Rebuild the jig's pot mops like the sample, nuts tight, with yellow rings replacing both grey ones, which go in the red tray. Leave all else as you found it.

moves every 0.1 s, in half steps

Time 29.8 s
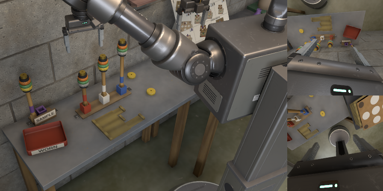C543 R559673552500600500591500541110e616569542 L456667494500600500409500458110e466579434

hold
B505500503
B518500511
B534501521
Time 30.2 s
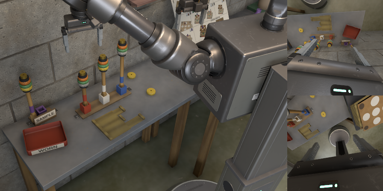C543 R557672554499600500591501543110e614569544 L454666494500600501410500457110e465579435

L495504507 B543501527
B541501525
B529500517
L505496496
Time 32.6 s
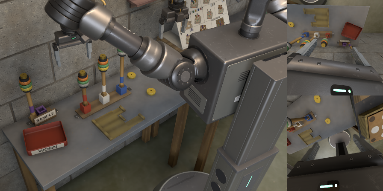C543 R543692565500600500588500548110e599586559 L444686498500600500413500451110e458596440

R502544499e500544500 L502542499e500544500
R500542500e500542500 L500540500e500542500
R500542500e500542500 L500542500e500542500
R500534500e503538497 L500536500e504538498
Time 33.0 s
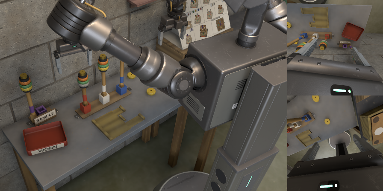C543 R543701565500600500588500548110e599595559 L444695498500600500413500451110e458605439

R502524499e507532495 L502524499e506532499
hold
hold
hold
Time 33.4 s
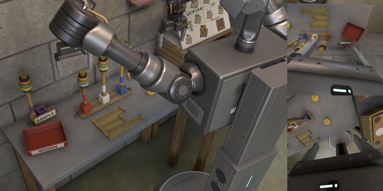C543 R543702565500600500588500548110e601599559 L444696498500600500413500451110e459609439

hold
hold
hold
hold
L500500500502502499500
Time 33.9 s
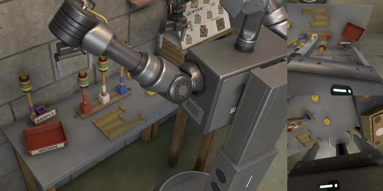C543 R543703565500600500588500548110e600599559 L444697498500600500413500451110e459609439

L498498501504506498500
L496496502506508499500
L495494502509512500500
L495492502513516499500
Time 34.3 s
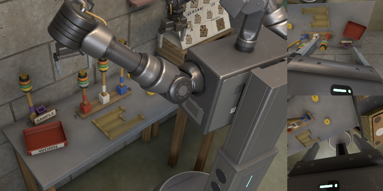C543 R543703565500600499588500548110e600599559 L443696498501600504410503456110e458610436

L493492503514518498500
L492490506517522499500
L490490507520526500500
L491488509522530501500
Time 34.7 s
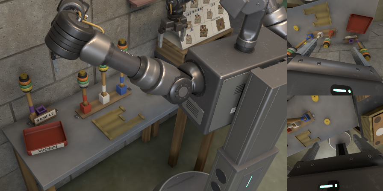C543 R543703565500600499588500548110e600599559 L442694499503599515405508471110e457614429

L491486510525532502500
L490486513528536505500
L489484516532538508500
L490482517533540510500
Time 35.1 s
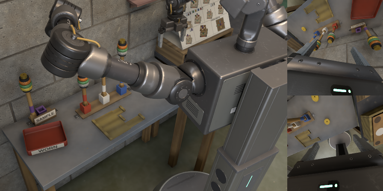C543 R543703565500600499588500548110e600599559 L439691502506594533400508497110e456621419

L492480521536544512500
L493480525538548516500
L496480526539548520500
L499480527541548523500
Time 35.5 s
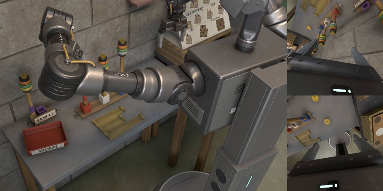C543 R543703565500600499588500548110e600599559 L438687506511584553404494529110e453634410

L501482526542550525500
L505486526541552528500
L514494527540552531500
L522504525535552530500
